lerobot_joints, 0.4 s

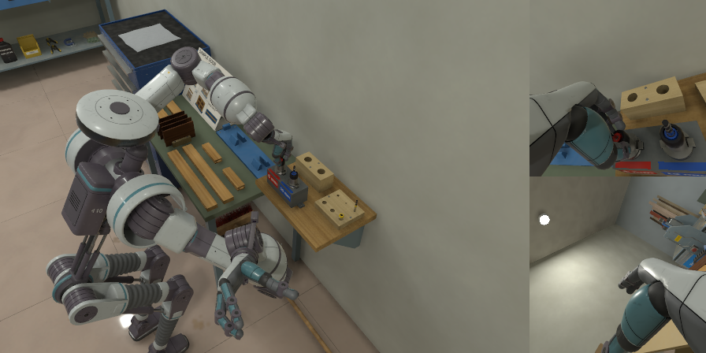R joints 77 33 61 139 -54 -59 67, 109 -770 454, 2 -99 16, -97 2 23, 119, tips 21 -14 152, 30 130 154, 6 130 154. L joints 149 8 -97 105 76 -95 111, 669 -176 140, 0 0 -100, -96 -29 0, 22, tips 27 -36 153, 33 -78 154, 9 -79 154. Torso joints 277. Camera -142 -1094 1217, 45 57 -69, 78 -63 -1
{"right_j1.pos": 76.8, "right_j2.pos": 32.6, "right_j3.pos": 61.2, "right_j4.pos": 139.1, "right_j5.pos": -54.0, "right_j6.pos": -58.8, "right_j7.pos": 67.4, "right_grip.pos": 100, "right_thumb_x.pos": 21.4, "right_thumb_y.pos": -13.7, "right_thumb_z.pos": 151.9, "right_index_x.pos": 29.9, "right_index_y.pos": 129.7, "right_index_z.pos": 153.5, "right_middle_x.pos": 5.8, "right_middle_y.pos": 130.4, "right_middle_z.pos": 154.5, "left_j1.pos": 148.5, "left_j2.pos": 8.2, "left_j3.pos": -97.3, "left_j4.pos": 104.5, "left_j5.pos": 76.1, "left_j6.pos": -95.0, "left_j7.pos": 111.3, "left_grip.pos": 18, "left_thumb_x.pos": 26.8, "left_thumb_y.pos": -36.2, "left_thumb_z.pos": 152.8, "left_index_x.pos": 33.4, "left_index_y.pos": -78.0, "left_index_z.pos": 153.8, "left_middle_x.pos": 8.5, "left_middle_y.pos": -79.1, "left_middle_z.pos": 154.1, "t1.pos": 277.0}

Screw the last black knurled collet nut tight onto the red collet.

{"right_j1.pos": 76.8, "right_j2.pos": 32.5, "right_j3.pos": 61.3, "right_j4.pos": 139.0, "right_j5.pos": -54.0, "right_j6.pos": -58.8, "right_j7.pos": 67.5, "right_grip.pos": 100, "right_thumb_x.pos": 21.2, "right_thumb_y.pos": -13.5, "right_thumb_z.pos": 151.9, "right_index_x.pos": 30.0, "right_index_y.pos": 129.5, "right_index_z.pos": 153.6, "right_middle_x.pos": 5.7, "right_middle_y.pos": 130.2, "right_middle_z.pos": 154.5, "left_j1.pos": 148.4, "left_j2.pos": 6.6, "left_j3.pos": -97.5, "left_j4.pos": 103.0, "left_j5.pos": 77.4, "left_j6.pos": -98.2, "left_j7.pos": 116.2, "left_grip.pos": 22, "left_thumb_x.pos": 26.3, "left_thumb_y.pos": -33.7, "left_thumb_z.pos": 152.1, "left_index_x.pos": 33.4, "left_index_y.pos": -81.0, "left_index_z.pos": 153.8, "left_middle_x.pos": 7.4, "left_middle_y.pos": -80.2, "left_middle_z.pos": 153.4, "t1.pos": 277.0}
